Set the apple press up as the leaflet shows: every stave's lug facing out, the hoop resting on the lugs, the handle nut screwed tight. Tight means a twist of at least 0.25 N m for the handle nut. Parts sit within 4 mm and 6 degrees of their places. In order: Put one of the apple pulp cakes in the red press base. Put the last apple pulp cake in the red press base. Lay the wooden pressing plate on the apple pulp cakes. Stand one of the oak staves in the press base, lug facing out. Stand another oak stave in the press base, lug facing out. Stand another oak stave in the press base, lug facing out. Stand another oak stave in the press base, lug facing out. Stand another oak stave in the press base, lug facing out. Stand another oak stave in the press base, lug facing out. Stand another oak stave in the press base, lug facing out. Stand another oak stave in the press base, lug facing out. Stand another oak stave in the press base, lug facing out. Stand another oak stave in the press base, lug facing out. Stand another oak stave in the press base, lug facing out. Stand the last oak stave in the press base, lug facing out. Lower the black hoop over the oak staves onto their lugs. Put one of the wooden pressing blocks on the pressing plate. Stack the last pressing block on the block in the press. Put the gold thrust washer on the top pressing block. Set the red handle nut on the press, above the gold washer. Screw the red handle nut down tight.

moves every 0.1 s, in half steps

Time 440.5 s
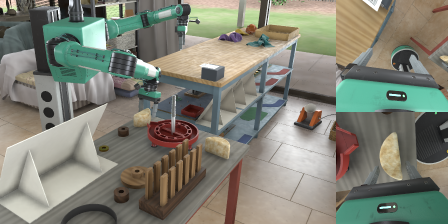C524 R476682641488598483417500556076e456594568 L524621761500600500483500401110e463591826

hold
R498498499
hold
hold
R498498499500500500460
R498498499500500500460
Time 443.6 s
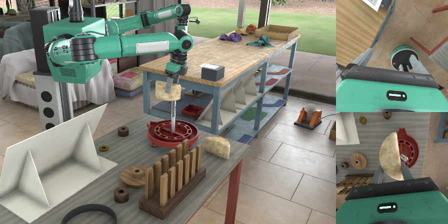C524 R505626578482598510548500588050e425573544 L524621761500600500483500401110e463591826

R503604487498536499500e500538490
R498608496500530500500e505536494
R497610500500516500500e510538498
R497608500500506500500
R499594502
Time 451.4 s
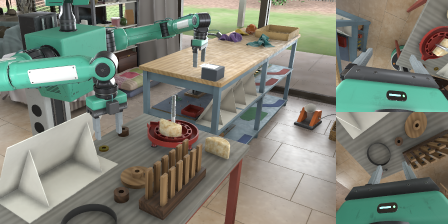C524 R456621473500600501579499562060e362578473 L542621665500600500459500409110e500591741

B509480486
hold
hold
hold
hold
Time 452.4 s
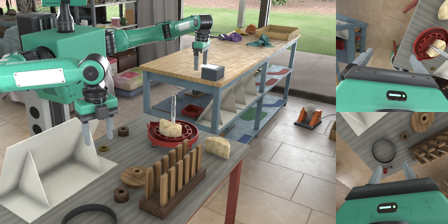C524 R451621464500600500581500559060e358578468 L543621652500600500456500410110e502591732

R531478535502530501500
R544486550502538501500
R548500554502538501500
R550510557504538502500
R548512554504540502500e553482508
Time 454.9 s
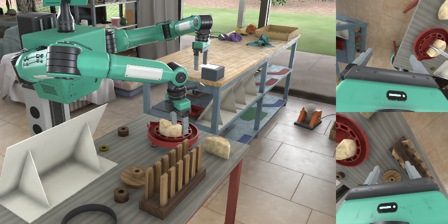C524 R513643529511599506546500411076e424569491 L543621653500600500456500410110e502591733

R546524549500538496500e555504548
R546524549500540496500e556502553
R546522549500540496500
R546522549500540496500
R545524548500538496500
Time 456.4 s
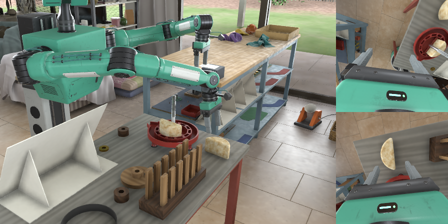C524 R552663568516598488441500419076e460583540 L543621653500600500456500410110e502591733

R511504514
R504500506
R499500502498500499500
hold
hold
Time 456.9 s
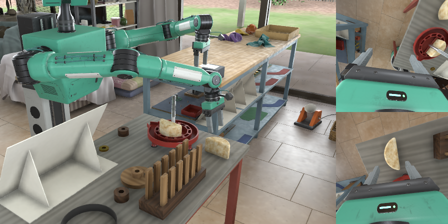C524 R554664570516598487438500422076e461586544 L543621653500600500456500410110e502591733

hold
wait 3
R495496496
hold
hold
hold
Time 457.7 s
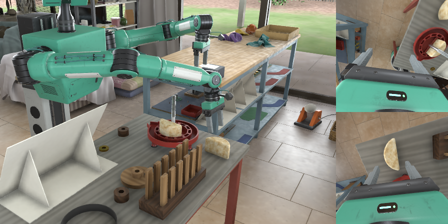C524 R554664570516598487438500421076e461585544 L543621653500600500456500410110e502591733

R496522500
R496546498e505546504
R496564498501498498500
R497568497
R496558498
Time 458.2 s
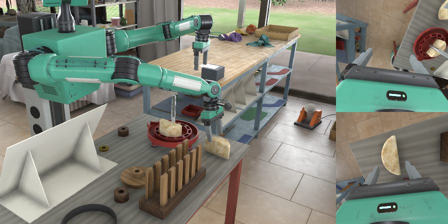C524 R554676569517598487439500421076e461594544 L543621653500600500457500410110e502591733

R496538500
R496520500500500500500
R496508498
hold
hold
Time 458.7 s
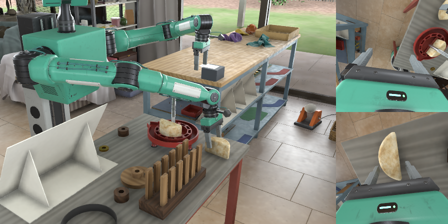C524 R554682569516598487439500421076e462598545 L543621653500600500456500410110e502591733

hold
R496498500500500500460
R497498501500500500460
R498498499500500500460
R496498498500500500460
R496498498501500498490
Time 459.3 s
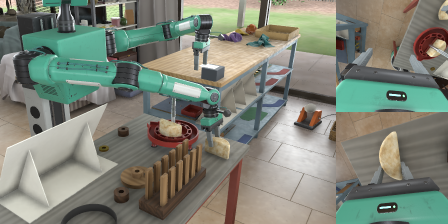C524 R554682570516598487439500421049e462598545 L543621653500600500457500410110e502591733

R496498498500500500490
R497482501500500500490
R498452504
R499422517
R495408541
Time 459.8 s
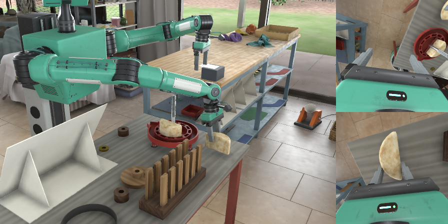C524 R554674571516598488439500421049e462593544 L543621653500600500456500410110e502591733

R493410562
R489418576
R480428581
R468432582
R453440578
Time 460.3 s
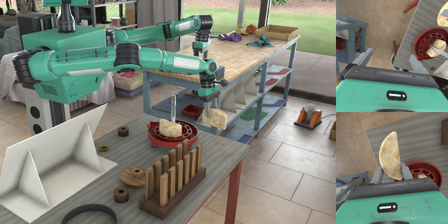C524 R550655590516598487439500421049e461580552 L543621653500600500457500410110e502591733

R438448573501502498500
R423458562
R408470545
R397488527
R391504509e478456464
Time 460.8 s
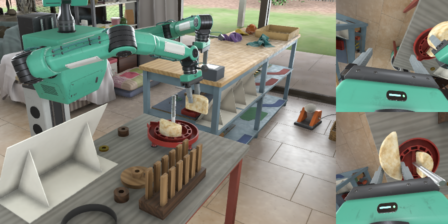C524 R533646604517598487438501421049e457565548 L543621653500600500456500410110e502591732

R399526495501500503500e482470466
R412552486
R435568485
R465566491
R488550497
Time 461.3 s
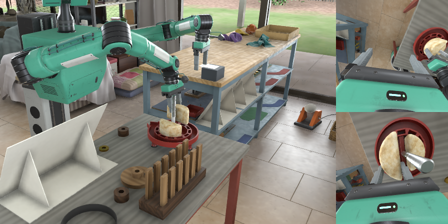C524 R511659603516598488438500421049e454563542 L543621653500600500456500410110e502591732

R496530500
R496512498
R496502498
hold
hold
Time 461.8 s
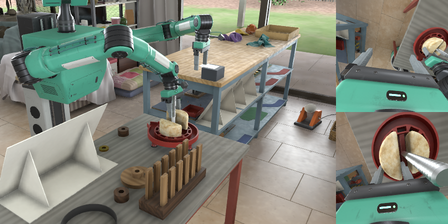C524 R511664603516598488438500421049e456565542 L543621653500600500456500410110e502591733

hold
hold
R491498490499500497500
R486500483
R487500484499500497500
R493500491
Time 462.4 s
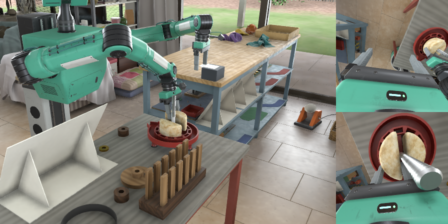C524 R509665601517598488438501421049e455564540 L543621653500600500456500410110e502591733

R497502497
R497508501
R497514501
R498518499
R498520499
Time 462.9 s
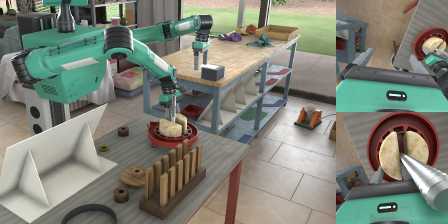C524 R509668600517598487438501421049e456566541 L543621653500600500457500410110e502591733

R496518500
R496510500
hold
hold
R498500499500498500511
hold
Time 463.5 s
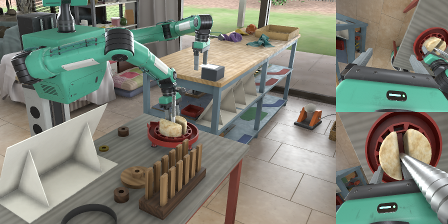C524 R509671601517598487439500421060e456568541 L543621653500600500456500410110e502591733

hold
R496498498
R496484498
R498456499
R491428496499508497500
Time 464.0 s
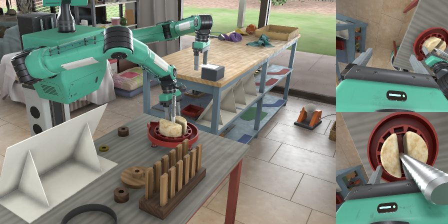C524 R509666600517598487439500421060e455566541 L543621653500600500456500410110e502591733

R474410491497518497500
R449418478496526494500e465426491
R423440462494532493500
R407470442492534494500
R405492428491534496500
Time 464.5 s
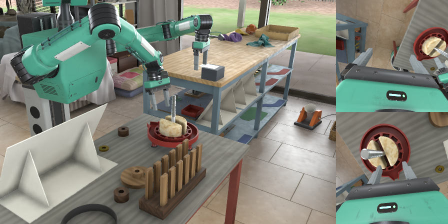C524 R492651591518596477420501440060e445547536 L543621653500600500457500410110e502591733

R414508417493534497500
R424518408493534497500
R437524400491536496500
R449528393490536498500e476492465
R460530391490534498500
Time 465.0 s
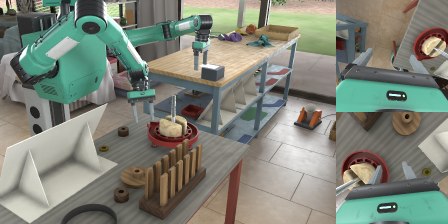C524 R476656565513593465406501467060e437541526 L543621653500600500456500410110e502591733

R470532389490534498500e485522445
R480532386490534498500e486558413
R489532386489534500500e480584391
R493532386489534500500e474596390
R495528387489534500500e465598400
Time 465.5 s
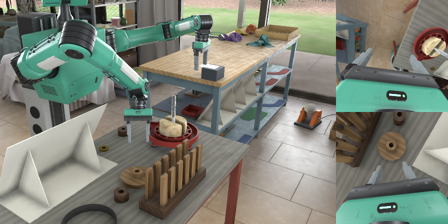C524 R473665536501589455400500498060e430556504 L543621653500600500456500410110e502591733

R494524393489534500500e461594413
R489520406488532501500e462582431
R487512429491524500500e466564448
R492506459e477542468
R497502481e489528484
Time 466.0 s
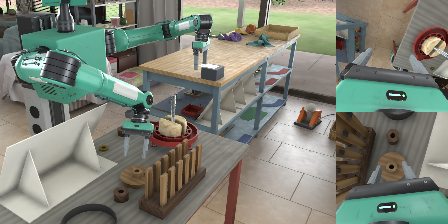C524 R471669517491586451402500518060e421574486 L543621653500600500456500410110e502591733

Re497522492
R498498499
R498498499500500500500
hold
hold
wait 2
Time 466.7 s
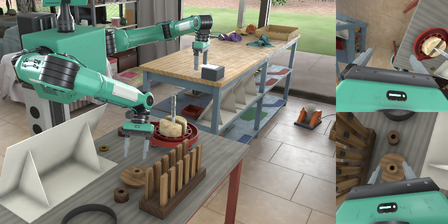C524 R472669517491586450402500518060e420577485 L543621653500600500456500410110e502591733

hold
R497500501
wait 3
R500520500500500500510
R504544500
R505564498e511570494
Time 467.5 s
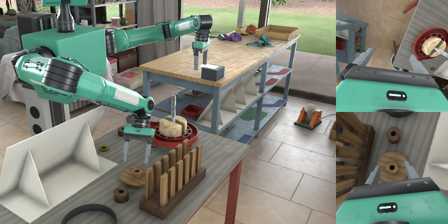C524 R472675517491586450402500518070e421579486 L543621653500600500456500410110e502591733

R505568498e508576492
R499558497
R498538499
R497520501
R498510499
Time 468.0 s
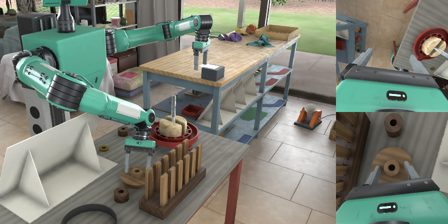C524 R473687517491586450402500518070e423592485 L543621653500600500456500410110e502591733

hold
R498500499
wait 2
R497498501502500501460
R498498499502500501460
R498498499500500500460
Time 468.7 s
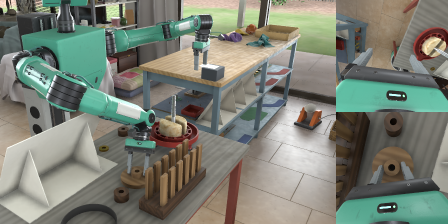C524 R473687517491587451402500518041e423592485 L543621653500600500457500410110e502591733

R498498499500500500460
hold
hold
R499482502
R501454507
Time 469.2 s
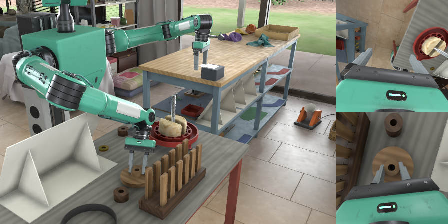C524 R473685517490587451402499518041e423591485 L543621653500600500456500410110e502591733

R508426521
R516410538e514452517
R524406554e528452530
R530408561e534454537
R531414564e535458539
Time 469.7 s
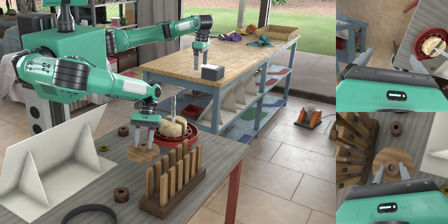C524 R479662529491587451402499518040e427580490 L543621653500600500456500410110e502591733

R530416566501500498500
R531420568
R532420571
R534422572e539446565
R534422572e534428576
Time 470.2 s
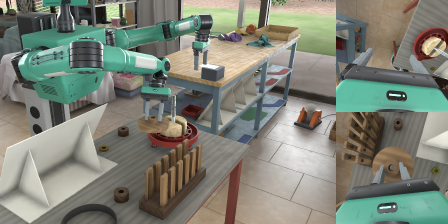C524 R488641547491587451402500518040e436568503 L543621653500600500456500410110e502591733

R535424574e530420587
R534426576e525432587
R534428576e523436593
R536432577e521448592
R537436580e518450599
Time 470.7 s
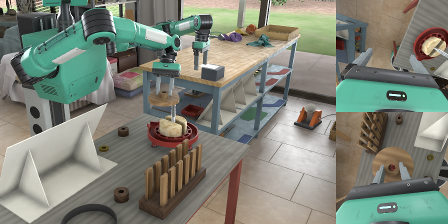C524 R498623568491587451402499518040e442550526 L543621653500600500456500410110e502591733

R538442582e520468598
R541458586
R540486587
R530518566
R514546532
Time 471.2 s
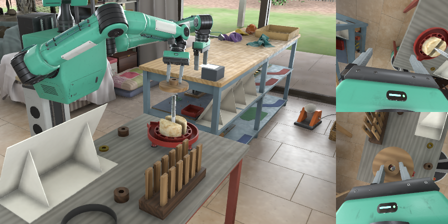C524 R508620589491587451402499518040e449549549 L543621653500600500457500410110e503591732

R501548507
R496532498501500498500
R496512498
R496504500
hold
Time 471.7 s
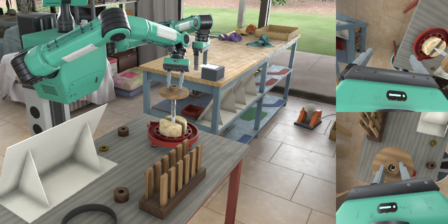C524 R508626589491587451402500518040e451552550 L543621653500600500456500410110e502591732

hold
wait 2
R498498499
R498500499
R498504499
R496510500498500499500
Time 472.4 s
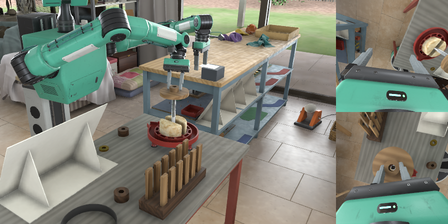C524 R508627589491587451402500518040e452553550 L543621653500600500456500410110e502591732

R496512500
R496518498
R496530498
R496544498
R498558499
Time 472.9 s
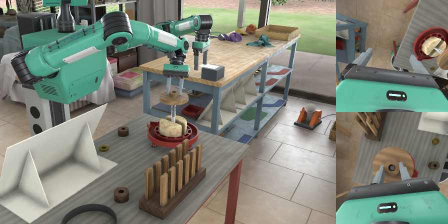C524 R508634589491587451402500518040e453556550 L543621653500600500456500410110e502591732

R498568499
R498572499500500500500
R498568499
R496564498
R496554498
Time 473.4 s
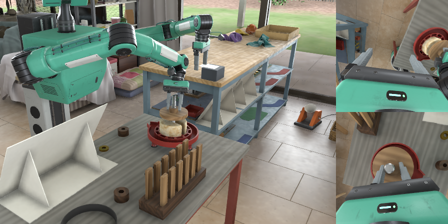C524 R508653589491587451402500518040e458566551 L543621653500600500456500410110e502591732

R496538500
R497520501
hold
hold
hold
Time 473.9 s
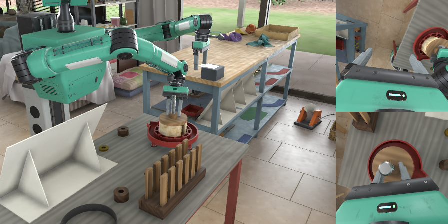C524 R508658589491586451402500518040e459569552 L543621653500600500456500410110e502591732

R496500498500500500524
hold
R498500499
hold
R496494498
R496474498
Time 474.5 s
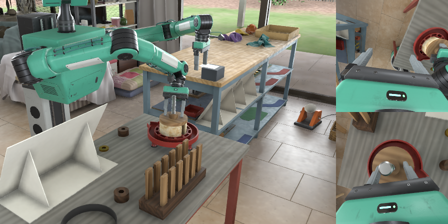C524 R508659589491586451402500518064e459570552 L543621653500600500457500410110e502591732

R498450499503502499500
R498426499508506497500
R499410493512510497500
R500406476515514496500
R502414460517514496500
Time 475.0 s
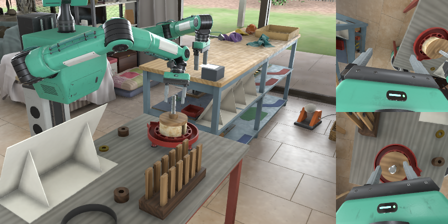C524 R508640587490590458403501524064e454559545 L543621653500600500456500410110e502591732

R508438436518514495500
R513464416518514495500
R513494405518516495500
R511512404518516495500
R512526407516514494500
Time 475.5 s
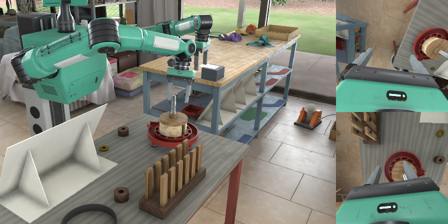C524 R512632566490596475407500537064e446558524 L543621653500600500456500410110e502591732

R512532407517514492500
R514536408517514492500
R513538410517514492500
R513540410515514491500
R513536410516516489500
